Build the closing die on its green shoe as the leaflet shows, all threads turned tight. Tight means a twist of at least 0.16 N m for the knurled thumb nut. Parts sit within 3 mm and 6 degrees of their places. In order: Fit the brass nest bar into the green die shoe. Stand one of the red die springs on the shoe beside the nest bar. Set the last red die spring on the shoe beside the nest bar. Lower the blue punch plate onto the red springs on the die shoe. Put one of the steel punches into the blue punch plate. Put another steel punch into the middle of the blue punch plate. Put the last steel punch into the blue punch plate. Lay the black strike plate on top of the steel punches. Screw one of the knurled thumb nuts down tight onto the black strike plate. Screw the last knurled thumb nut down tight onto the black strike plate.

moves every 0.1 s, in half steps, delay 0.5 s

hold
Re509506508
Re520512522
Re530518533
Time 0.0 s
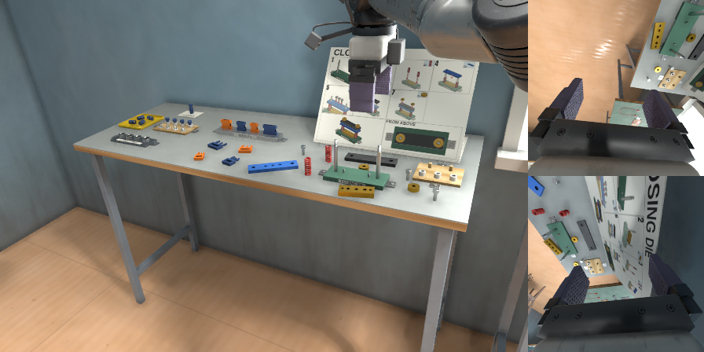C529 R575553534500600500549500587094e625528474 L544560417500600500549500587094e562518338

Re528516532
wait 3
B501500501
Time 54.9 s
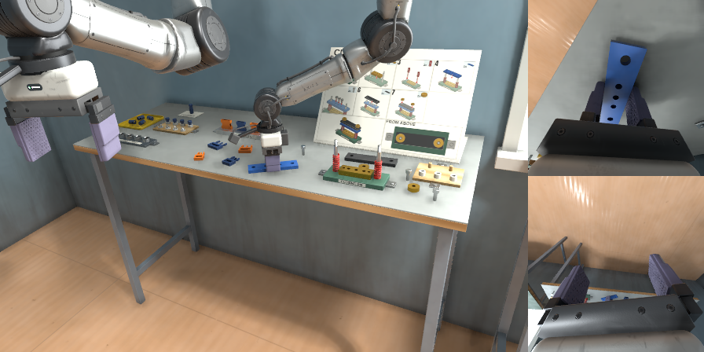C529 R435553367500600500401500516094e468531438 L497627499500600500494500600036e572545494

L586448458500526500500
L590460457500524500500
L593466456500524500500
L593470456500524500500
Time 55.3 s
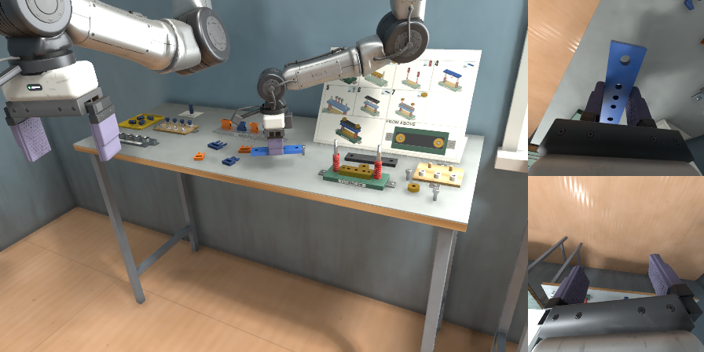C529 R435553367500600500401500516094e468532438 L504612496500600500506500600036e586546491

L595472454498524500500e591468443
L593480456498522500500
L586490458500522498500
L570508467500518498500
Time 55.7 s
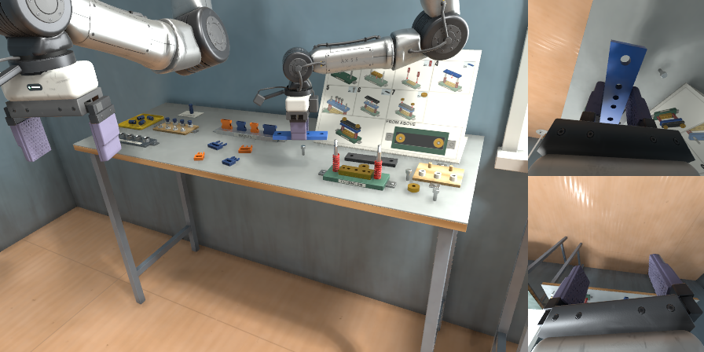C529 R436553367500600500401500516094e468532438 L522601488500600500524500597036e605543483

L550524477500514500500
L525528487500510500500
L509524494500506500500
L500512500
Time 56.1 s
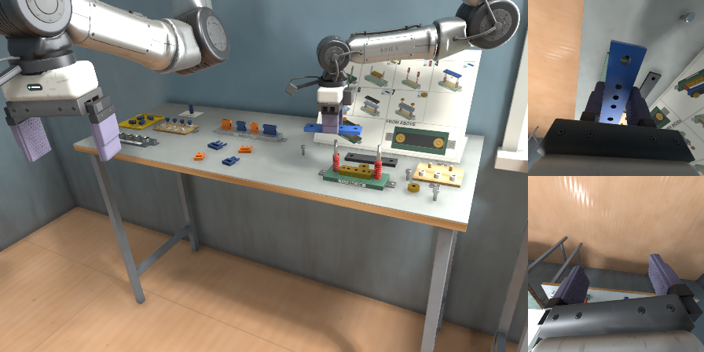C529 R436553367500600500401500516094e468532438 L542596478499600499540501592036e624536472

hold
L500500500
hold
hold
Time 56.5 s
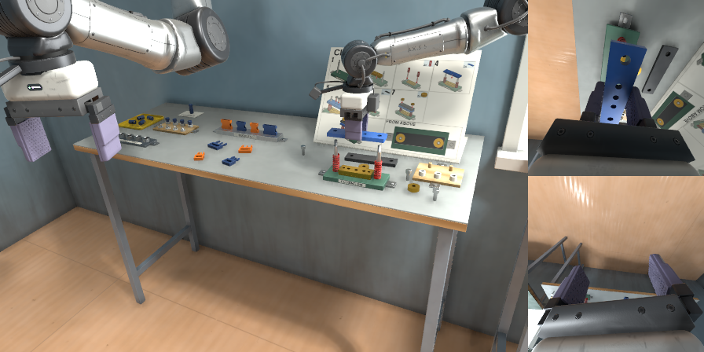C529 R436553367500600500401500516094e468532438 L551601474500600500549500587036e629532468

hold
hold
L500500500
L500504500
L500510500
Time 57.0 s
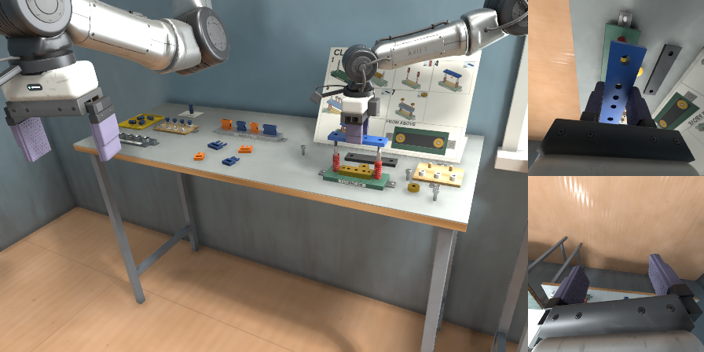C529 R435553367500600500401500516094e468532438 L551602474500600500549500587036e629532469

L500514500
L500518500
L500522500
L500526500
L500526500
L500526500
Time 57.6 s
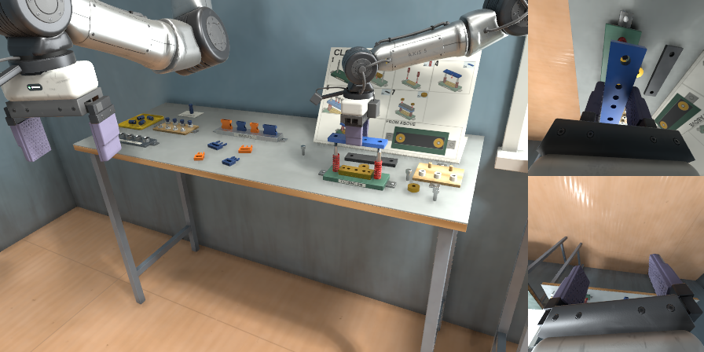C529 R435553367500600500401500516094e468532438 L551604474500600500549500587036e629533469

L500524500
L500518500
L500510500
hold
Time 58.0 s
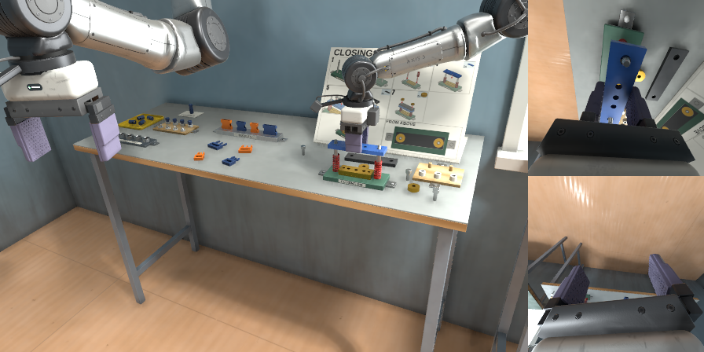C529 R435553367500600500401500516094e468532438 L551609474500600500549500587036e627534469

hold
L500502500500500500511
hold
hold
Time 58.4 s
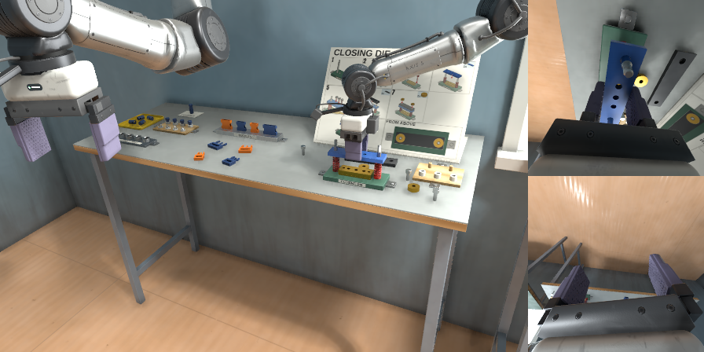C529 R435553367500600500401500516094e468532438 L551613474500600500549500587036e626535469

hold
hold
hold
L500486500
L500470500
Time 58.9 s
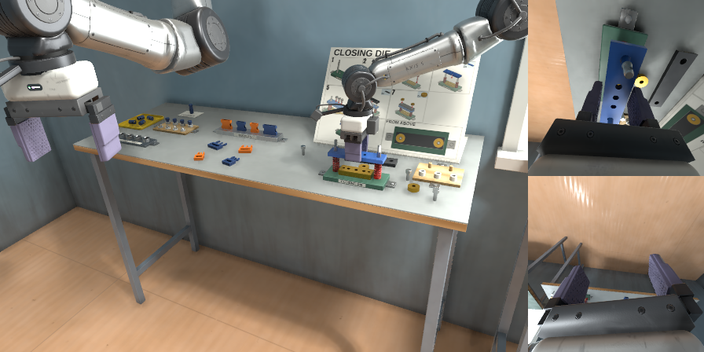C529 R435553367500600500401500516094e468532438 L551613474500600500549500587047e626535469

L506446499
L517432497500500500491
L542440494
L568462489
L586492487
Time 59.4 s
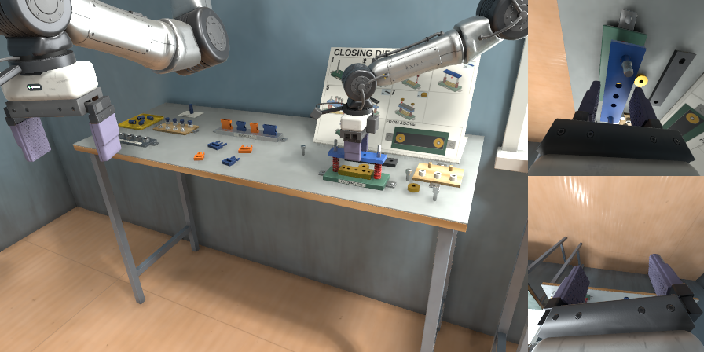C529 R435553367500600500401500516094e468532438 L551610474500600500549500587047e627534469

L591516486
L586538487
L576552489
L553558492
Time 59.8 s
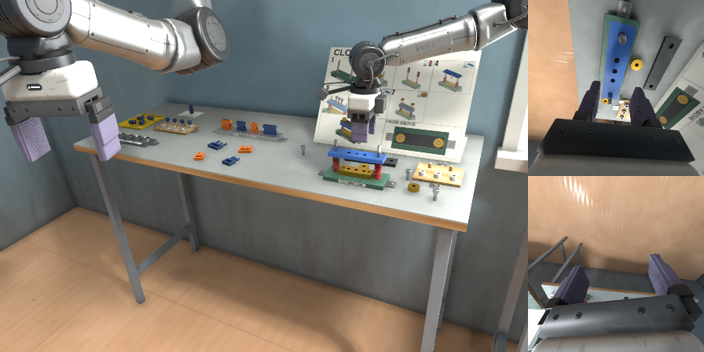C529 R435553367500600500401500516094e468532438 L559599473500600500549501587046e636527468

L530556494
L511544496
L504528499
L502512500
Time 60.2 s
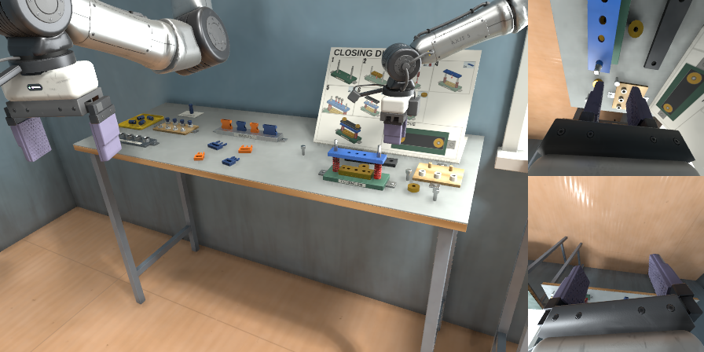C529 R436553367500600500401500516094e468532438 L577605470500600500549500587038e647517466

hold
L500500500
hold
hold
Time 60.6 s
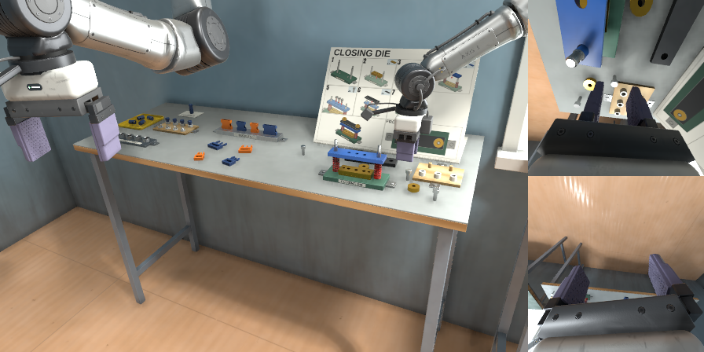C529 R435553367500600500401500516094e468532438 L581615470500600500549500587038e645518466

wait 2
L498508500500500498490
L496518497
L495528497
L496534499
L500528502
L500518500
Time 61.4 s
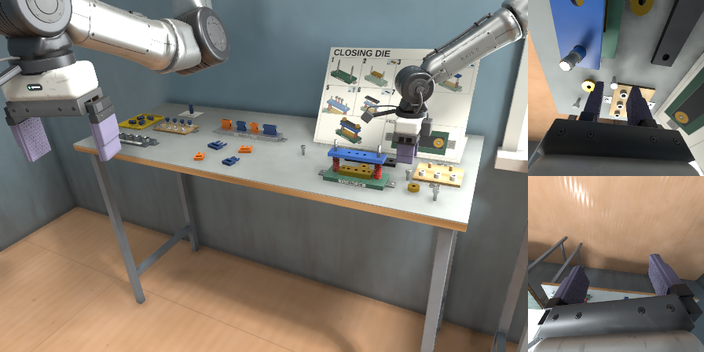C529 R436553367500600500401500516094e468532438 L581615470500600500549500587038e645519466

L500510500
L500506500500500500472
hold
L500502500
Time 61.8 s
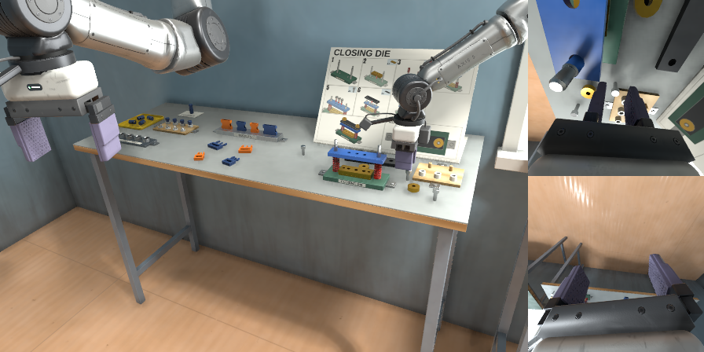C529 R435553367500600500401500516094e468532438 L580621469501600500549500587028e642522467

L500502500
hold
hold
L500484500e508492491
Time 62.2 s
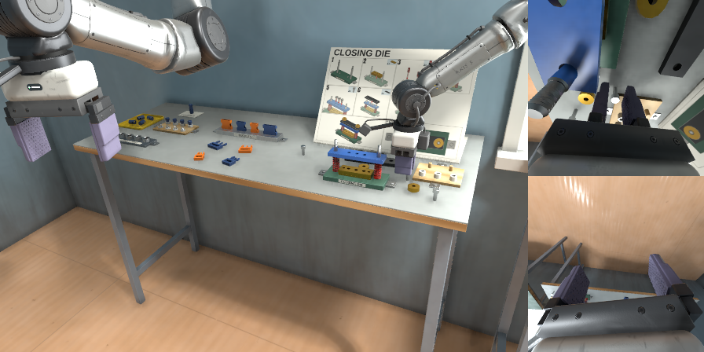C529 R435553367500600500401500516094e468532438 L580623470500600500549500587015e641523467

L498464500
L485434501
L468412506
L445410507
L427418509
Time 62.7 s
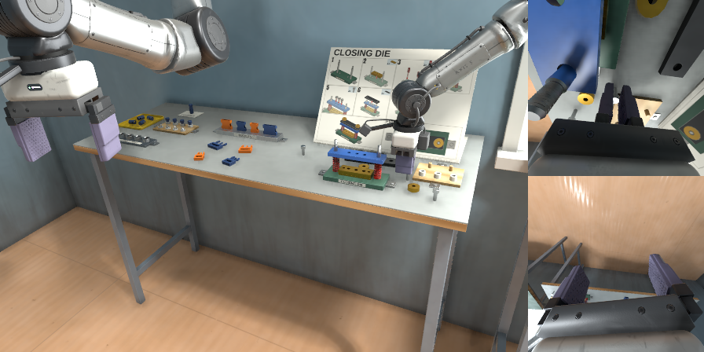C529 R436553367500600500401500516094e468532438 L580623470501600500549500587012e641522466

L410436510
L408456512
L425496509
L449528508
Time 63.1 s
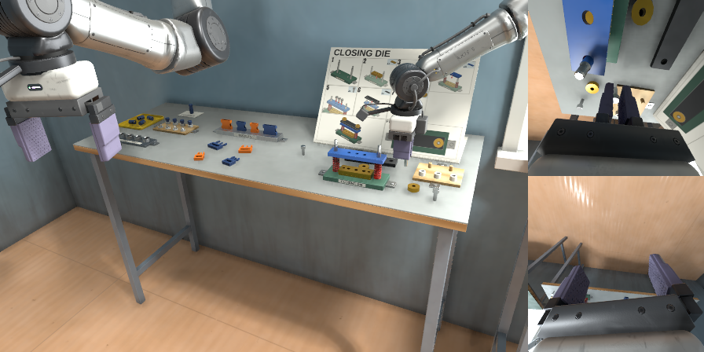C529 R436553367500600500401500516094e468532438 L576608470500600500549500587012e644519465

L474538505
L491530502
L500516500
hold
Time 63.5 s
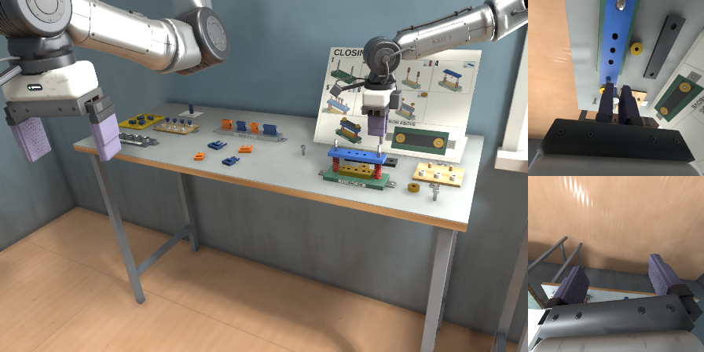C529 R435553367500600500401500516094e468532438 L558597472500600500549500587012e635528467

hold
L500500500
hold
hold
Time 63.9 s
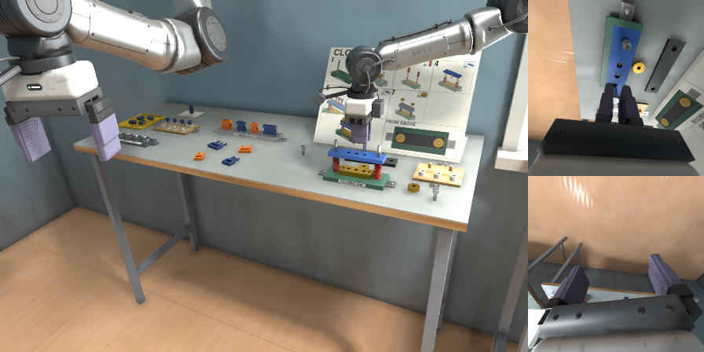C529 R435553367500600500401500516094e468532438 L553604473501600500549500587012e630532468

hold
L500502500
L500506500
L500508500
L500510500
L500508500
L500506500
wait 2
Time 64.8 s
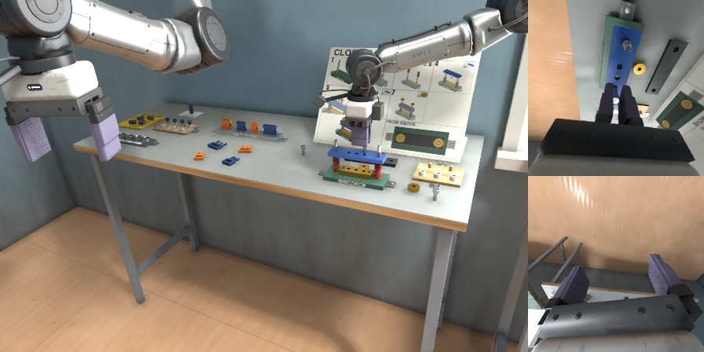C529 R435553367500600500401500516094e468532438 L553605473500600500549500587012e630532468

hold
L500508500
L500516500
L500518500
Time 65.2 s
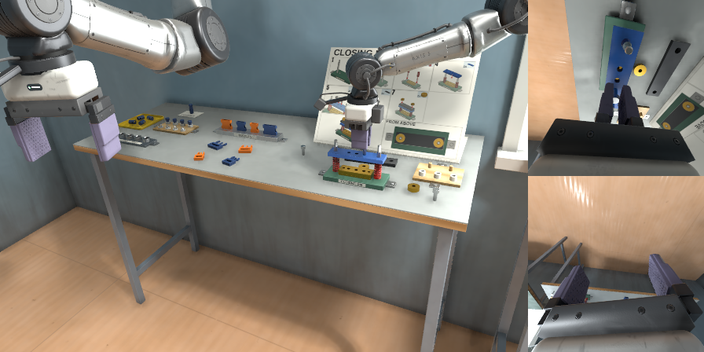C529 R435553367500600500401500516094e468532438 L553606473500600500549500587012e630532468

L500516500
L500512500
L498508500500500500513
hold
hold
